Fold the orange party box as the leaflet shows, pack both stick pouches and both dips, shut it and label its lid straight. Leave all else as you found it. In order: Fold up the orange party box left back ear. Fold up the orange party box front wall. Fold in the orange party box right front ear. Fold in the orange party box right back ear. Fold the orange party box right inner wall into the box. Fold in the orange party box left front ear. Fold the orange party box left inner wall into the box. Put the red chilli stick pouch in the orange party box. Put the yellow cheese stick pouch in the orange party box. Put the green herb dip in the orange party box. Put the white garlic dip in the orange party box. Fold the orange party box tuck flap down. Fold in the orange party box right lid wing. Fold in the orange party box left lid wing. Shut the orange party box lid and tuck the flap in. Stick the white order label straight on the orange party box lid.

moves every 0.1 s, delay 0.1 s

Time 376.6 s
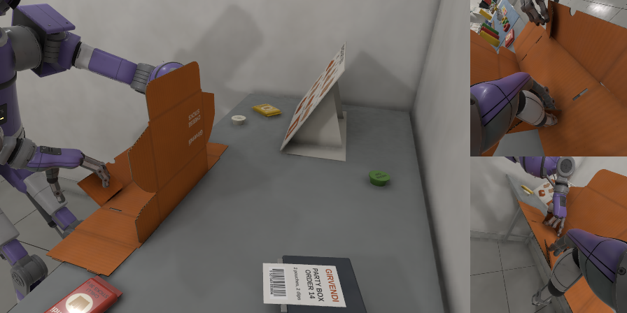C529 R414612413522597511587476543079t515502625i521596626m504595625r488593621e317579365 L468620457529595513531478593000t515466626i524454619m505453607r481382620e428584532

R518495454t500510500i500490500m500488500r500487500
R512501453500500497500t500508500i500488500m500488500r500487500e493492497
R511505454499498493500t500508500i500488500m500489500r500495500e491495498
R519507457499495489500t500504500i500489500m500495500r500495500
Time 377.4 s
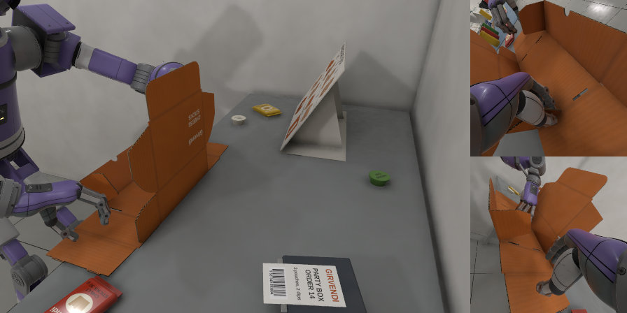C529 R432613378544589513573457553045t515517624i521576625m504576625r488577621e324584368 L468620457529595513531478593000t515466626i524454619m505453607r481382620e428584532

R541506469498495490500t500501500
R546505479
R547503491499499498500
R538502505
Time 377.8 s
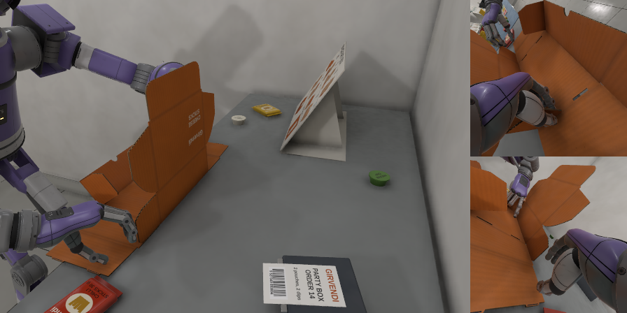C529 R450614369551585515566450557044t515517624i521577626m504576625r488577621e346586375 L468620457529595513531478593000t515466626i524454619m505453607r481382620e428584532

R528502515
R518502520e506499503
R512501520
R506502511
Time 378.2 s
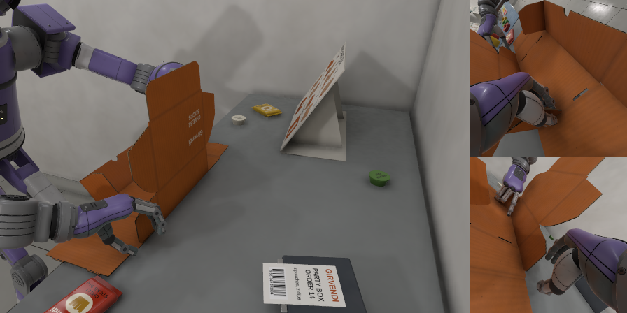C529 R458614376551585514566451557044t515517624i521577626m504576625r488577621e352585378 L468620457529595513531478593000t515466626i524454619m505453607r481382620e428584532

hold
R502502499
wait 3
R503502499
hold
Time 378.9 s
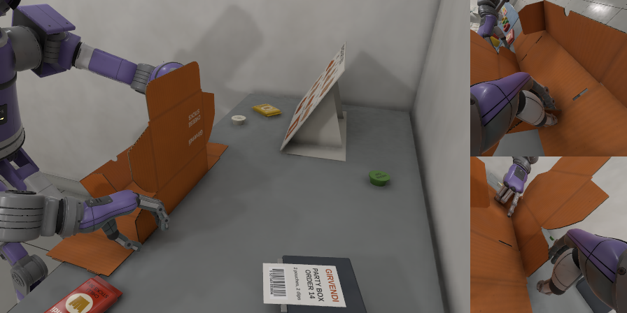C529 R459614378551585514566451557044t515517624i521577626m504576625r488577621e351585378 L468620457529595513531478593000t515466626i524454619m505453607r481382620e428584532

hold
R492502500500500501500
R482501501500499502500
R478499504499497507500 L502518503
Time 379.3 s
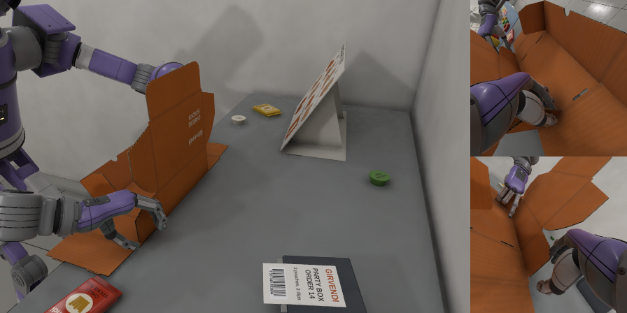C529 R456614378551585514566451557044t515517624i521577626m504576625r488577621e350585377 L468620457529595513531478593000t515466626i524454619m505453607r481382620e428584532

R481498509499495512500
R485497514498493516500
R488498517498492517500
R492497520498492516500i501500500
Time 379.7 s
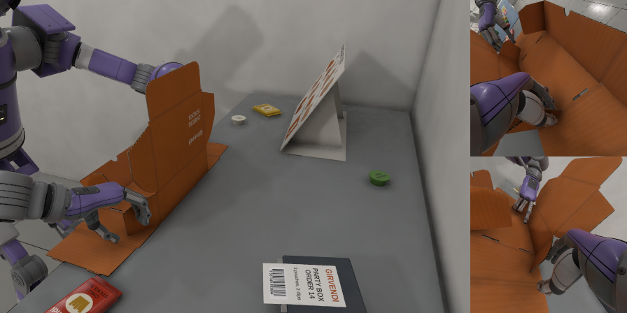C529 R446613383531594515569467564044t515517624i520576626m504576625r488577621e346581373 L468620457529595513531478593000t515466626i524454619m505453607r481382620e428584532

R496498523499491514500
R499499524499492510500
R501500526499493506500
R501500526500497503500 Lm499504496r501498498
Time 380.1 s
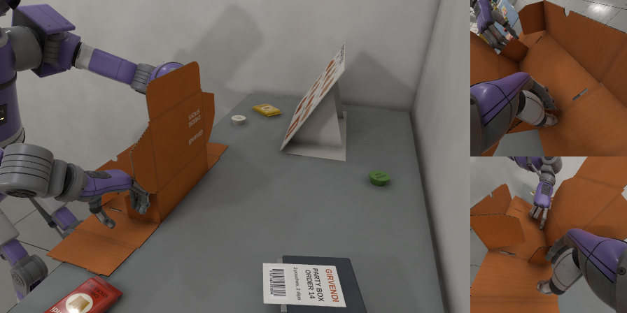C529 R444612391516598515567478571042t515517624i521574625m504575625r488576621e351578374 L468620457529595513531478593000t515466626i524454619m505453607r481382620e428584532

R499502530500500501500i501503500m501504500e496501498 Lr500495496
R501504530500502500500m501507501 L502518502m498504495r500493495
R503503525500504500500m500503500 Lm499504495r500496496
R507504524500504500500i499500500m500501500r500502501 Lm499504495r500502501
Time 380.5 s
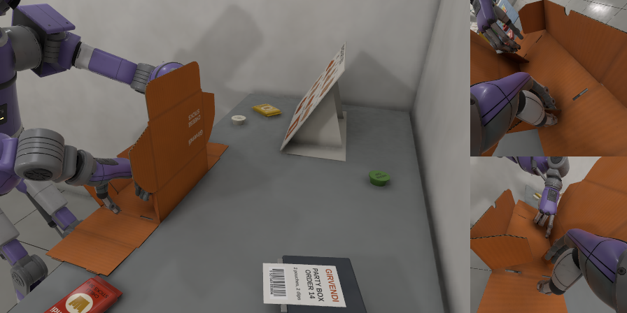C529 R443612404514598515569479570045t515517624i522577625m504577625r488575621e350578374 L469621457529595513531478593000t515466626i524453619m505453606r481376615e428584532

R512503522500504500500m500499500 L502518503m498504494r500505503
R518503517500505500500r500502501
R521503511500505500500 Lr500505504
R516502505 Lm499504495r501508505
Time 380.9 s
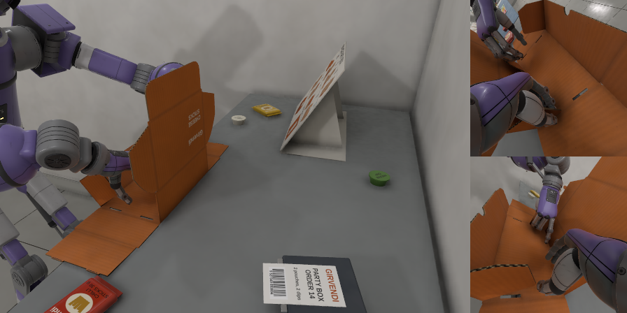C529 R448613412516598514573479565044t515517624i521577625m504577625r488577622e352579376 L469621457528595513531478593000t515466626i524453619m505453603r481379617e428584532

R507502501500501500500r499501500 Lr501509505
Lt504483496m499503495r502513506
Rr499503500 L501518503m499503495r503515507
Rr499503499 Lr504517507
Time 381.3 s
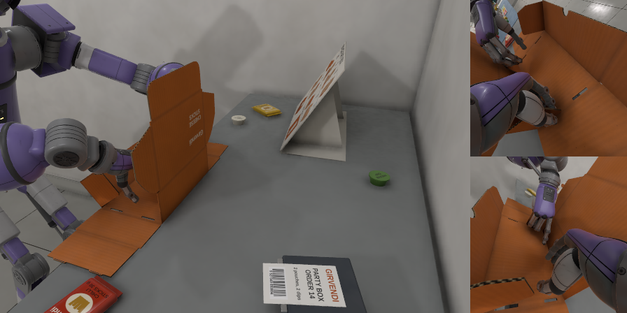C529 R450613413516598514574479564044t515517624i521577625m504576625r488575622e355579378 L469621457529595512531479593000t515466626i524453619m505454601r480380618e428584532

Rr499504499
hold
R502501496 L500519501 B500502500
R501501494r499505501 L499519498 B500505500
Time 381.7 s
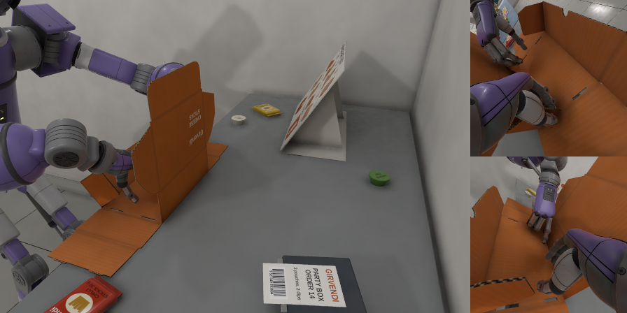C529 R450613413516598513574479564044t515517624i521577625m504576625r488576621e355579378 L469621457529595512531479593000t516466626i524453619m504454599r481382620e428584532

R499501491 L498519495 B500508500
R498501489 L496519493 B500511500
R497501487 L495519491 B500513500
R497501486 L495519490 B500514500
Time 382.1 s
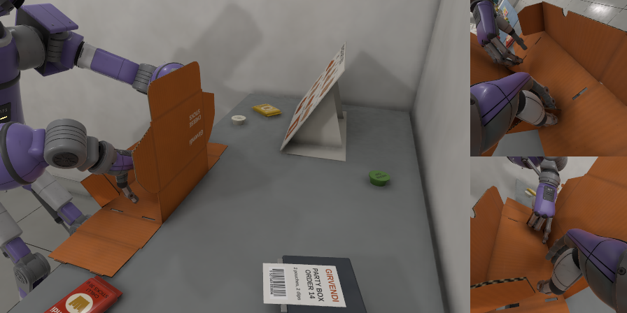C529 R450613413516598513574479564044t515517624i521577625m504576625r488577622e355579380 L469621456529595512531479593000t516466626i524453619m504454599r481382620e430584534

R497501486r499503500 L495519491 B500514500
R497501487 L496519491 B500513500
R498501489 L497519493 B500511500
R499501491 L498519496 B500508500
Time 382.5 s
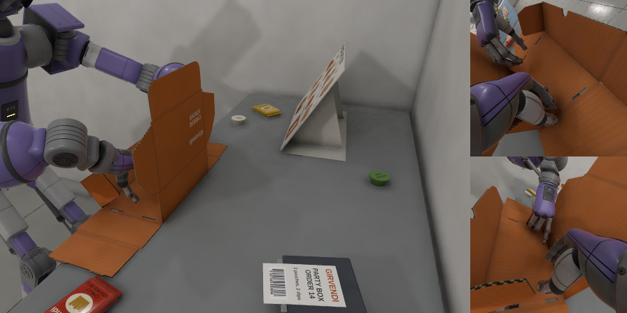C529 R450613413516598513574479564044t515517624i521577625m504576625r487577622e355579383 L469621456529595512531479593000t516466626i524453619m504454599r481382620e432585535

R500501494 L499519499 B500505500
R501501496
hold
hold
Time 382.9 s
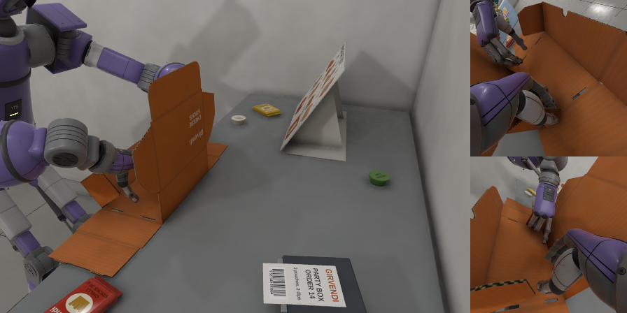C529 R450613413516598513574479564044t515517624i521577625m504576625r487577621e354579385 L469621456529595511531479593000t516466626i524453619m504454599r481383620e433585535

R502502499
hold
R502501499 L501518503
hold
Rr499502501
hold
Rr500502500
Rr500501500
Re502509505
Re503517509
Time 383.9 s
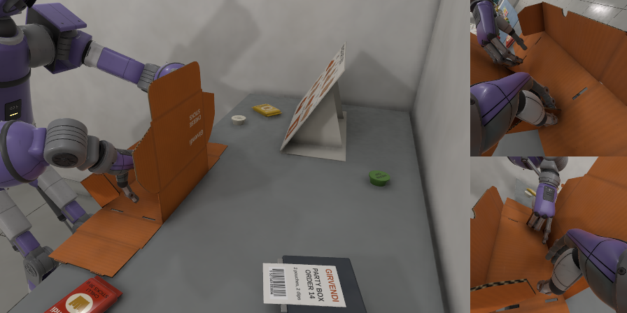C529 R450613413516598513574479564044t515517624i521576625m504576625r487577622e355581385 L469621456529595511531479593000t516466626i524453619m504454599r481383620e433585535

Re503520511
Re504520513
R502502499e505518514
Rr500500499e506518515
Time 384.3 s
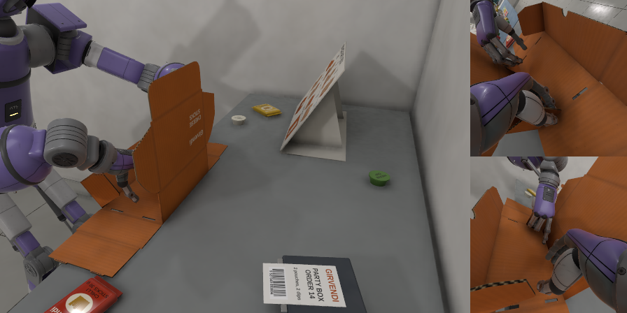C529 R450613413516598514574479564044t515517624i521576625m504576625r488578622e356589390 L469621456529595511531479593000t516466626i524453619m504454599r481383620e433585535

hold
Re503506506
hold
hold
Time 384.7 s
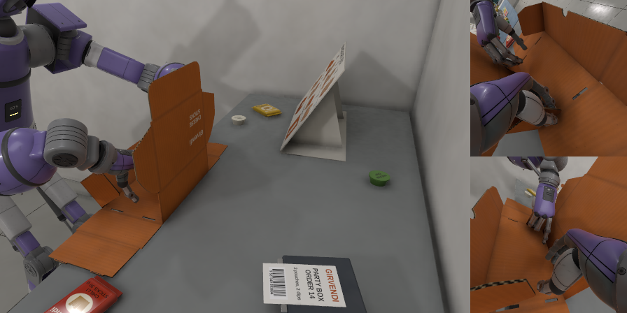C529 R450613413516598514574479564044t515517624i521576625m504576625r488577621e357592394 L469621456529595511531479593000t516466626i524453619m504454599r481383620e433585535

R489500482500495500500t500499500i500501500m500501500r499502500
R478498464500491501500t500493500i500506500m500507500r499508500
R483498450501492501500t500488500i500512500m500512500r499514500
R492499448501496500500t500483500i500516500m500516500r500520500 Lr501499499
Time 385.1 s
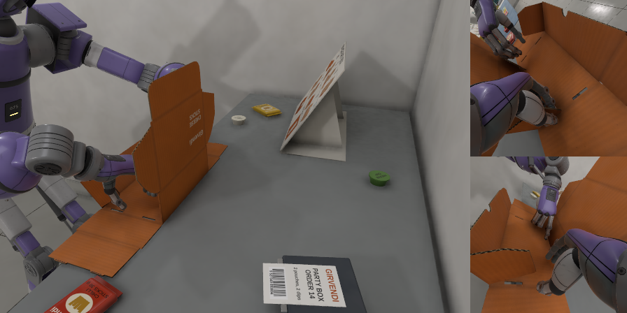C529 R444612400514598515568479571055t515512624i521582626m504582625r487584621e355589390 L469621456529595511531479593000t516466626i524453619m504454599r481383620e433585535

R483501461502504496500t500482500i500518500m500518500r501521499 Lt504483496m499503496r502499498
R466502474504511493500t500482499i500517499m500518500r501519499 Lm499503495r503497497
R455504485505515491500t500487499i500512499m500513500r500510500 Lr504498498
R454504491506516491500i500506499r500503501 Lm499503495r505499500
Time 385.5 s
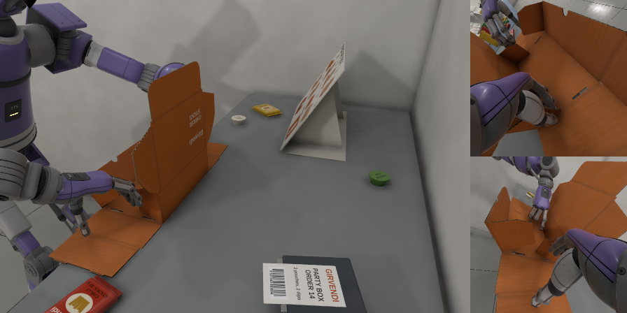C529 R432612388526595517574469560096t515491624i521604625m504604626r488608621e337593385 L469621457529595513531478593000t516465626i524453619m504454597r482381617e433584535

R453504494507516491500t500497499 Lr504501502
R452504494507516490500
R453504494506515490500 Lr498503502
R454505495506515491500 Lm499503496r497505502
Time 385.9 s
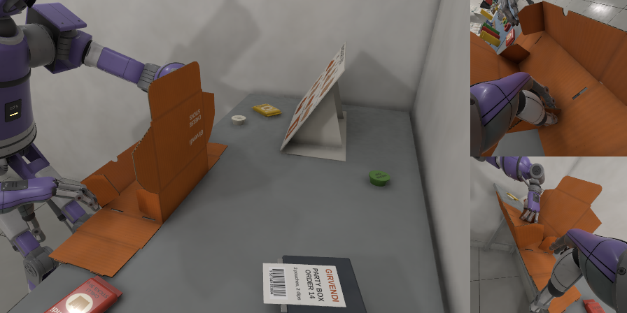C529 R411613386544588517580453538096t515487623i521606624m504606626r487607622e305598387 L469621457529595512530479593000t516465626i525453619m504454596r483380618e433585535

R457506495506514490500 Lm499502495r496507503
R461509496506514489500 Lm499502495r496508503
R474518497506512487500 Lm499502496r498509504
R488526500505509484500 Lm499501497r500508504
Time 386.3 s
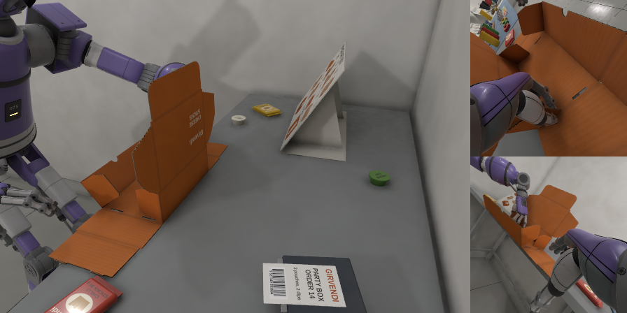C529 R396616384561578514576438519096t515487623i521606624m504606626r487607622e285605403 L469621457529595512531479593000t516465626i525453619m503455592r478383619e433584535

R498531502504507482500
R502533503504506482500 Lr504499499
R504533503504505482500 Lm499501497r507498499
R506533503503506482500 Lm499501497r510497498
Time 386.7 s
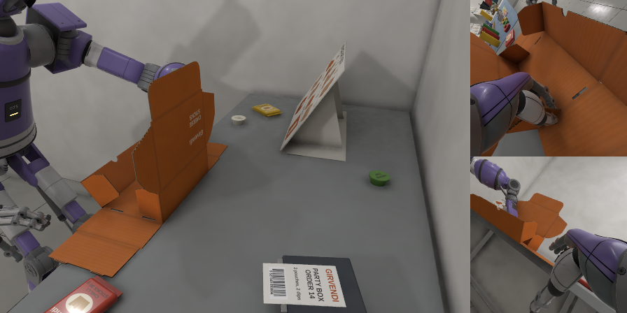C529 R396626385578561512560421509096t515487623i521606624m504606626r487607622e288618420 L469621457529595512531479593000t516465626i525452619m503455590r479383619e433585535

R509533502502507482500 Lm499501496r511497498
R513533500501507483500 Lm499501496r511499499
R518535499501507483500 Lr507502501
R521533497501507484500
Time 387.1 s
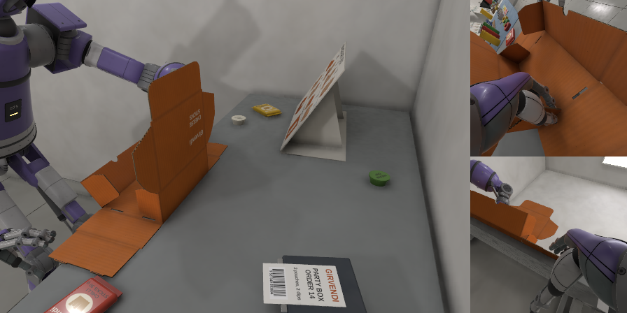C529 R401640386594534504534406502096t515487623i521606624m504606626r487607622e308629438 L469621457529595512530479593000t516465626i525452620m502456585r487378617e433585535

R526522494501505490500
R528511491500502496500
R524500491
R519493493
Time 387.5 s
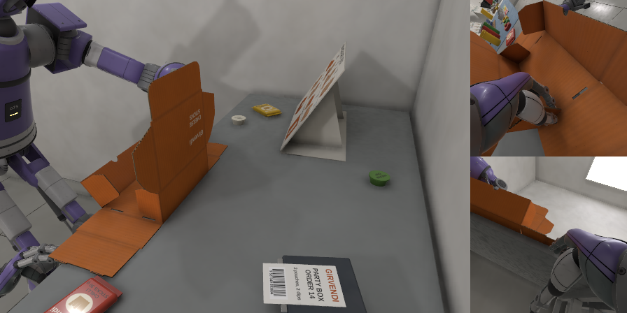C529 R411645383597523500523403500096t515487623i521606624m504606626r487607622e322630435 L469620457529595512530479593000t516465626i525452620m502456585r487378617e433585535

R511485495e498500498
R504479496e490501499
R499471492500496502500
R498464488500492505500
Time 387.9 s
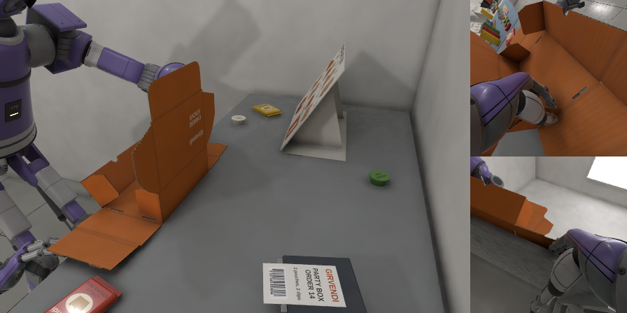C529 R413636381597525502525403501096t515487623i521606624m504605626r487607622e320629433 L469621457529595512530479593000t516465626i525452620m502456585r487378617e433585535

R499460493500491510500m500501499
R501459503499492514500
R502459512498493516500m500502499
R503462516498495517500i501502499m500501500
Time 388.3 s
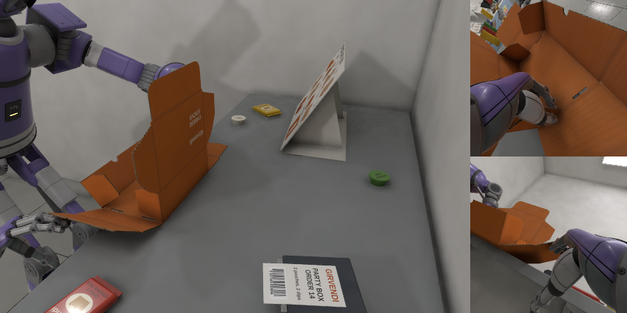C529 R413621381591540511540408505096t515487623i521604625m504606625r487607622e312627425 L469620457529595512530479593000t516465626i525452620m502456585r487378617e433585535

R504464521498499519500i501503499e461471457
R505471525498502518500
R506479525499505514500i501504499m500499500
R506487523500507510500
